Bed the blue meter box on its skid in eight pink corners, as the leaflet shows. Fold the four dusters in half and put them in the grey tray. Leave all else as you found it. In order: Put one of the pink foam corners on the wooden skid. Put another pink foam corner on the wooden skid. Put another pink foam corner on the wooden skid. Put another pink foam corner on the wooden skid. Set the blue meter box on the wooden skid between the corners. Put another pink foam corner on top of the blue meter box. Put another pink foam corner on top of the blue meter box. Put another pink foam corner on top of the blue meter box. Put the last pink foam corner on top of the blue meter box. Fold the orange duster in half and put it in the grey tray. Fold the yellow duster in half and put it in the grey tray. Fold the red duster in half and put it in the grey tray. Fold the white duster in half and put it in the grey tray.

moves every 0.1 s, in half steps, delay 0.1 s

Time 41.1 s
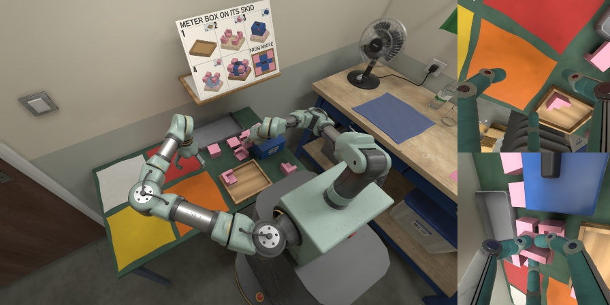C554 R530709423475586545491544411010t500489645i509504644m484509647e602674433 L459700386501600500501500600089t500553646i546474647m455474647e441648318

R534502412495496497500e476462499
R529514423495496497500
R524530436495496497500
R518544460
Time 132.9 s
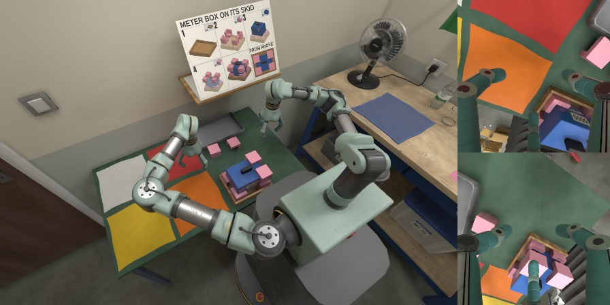C554 R548695432500600500550500413070t500457646i538521646m463521647e616656437 L463704392499600502512499599089t500552646i546474647m455474647e443650324

L544536555505530507500
L544536555505530507500t500499500
L544538555506530505500
L544538555505530504500
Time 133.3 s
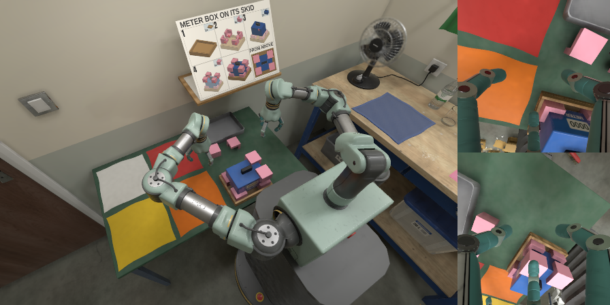C554 R548695432500600500550500413070t500457646i538521646m463521647e616655437 L471711403496600505530497595087t500551646i545474647m455474647e447654334

L544538555505530504500t500496500i495503500m505503500
L543538554506530505500t500499500i500500499m501500500
L540534551506528505500i499500500
L538530545505526504500
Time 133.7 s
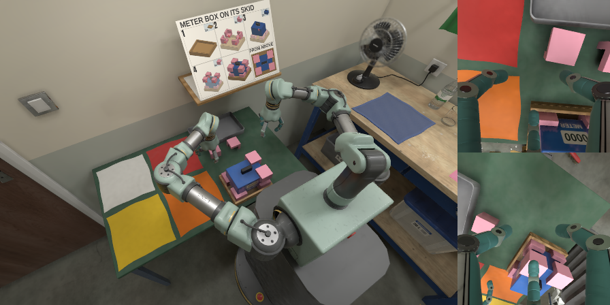C554 R548695432500600500550500413070t500457646i538521646m463521647e616655437 L478718413494599509548495588083t500550646i544475647m457475647e453657343

L531524537505522504500
L525520530503518504500
L518514522504512502500
L514510516502508501500
